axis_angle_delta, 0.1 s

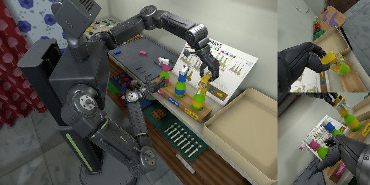R 367 131 984, 20 98 0, 98 -20 0, 81, tips 13 -11 103, 18 89 104, 3 89 105, -10 90 102, -23 85 87. L 588 -1 1075, 0 0 -100, -75 66 0, 23, tips 12 -21 104, 19 -56 105, 4 -56 105, -9 -36 47, -18 -35 43. Base. Camera 285 -564 1569, -1 70 -71, 100 -2 -4

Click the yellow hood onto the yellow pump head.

right position: 0.0 0.0 0.0; thumb: 0.0 0.0 0.0; index: 0.0 0.1 0.0; middle: 0.0 0.0 0.0; ring: 0.0 0.1 0.0; little: 0.0 0.2 -0.1
left position: -0.1 -0.1 -1.1; rotation: 0.11 0.75 0.65 0.5; gripper: 0.8; thumb: 0.2 -2.6 -0.9; index: -0.1 1.3 -0.4; middle: 0.0 1.2 -0.4; ring: 0.0 0.0 0.0; little: 0.0 0.0 0.0
base: 0.0 0.0 0.0
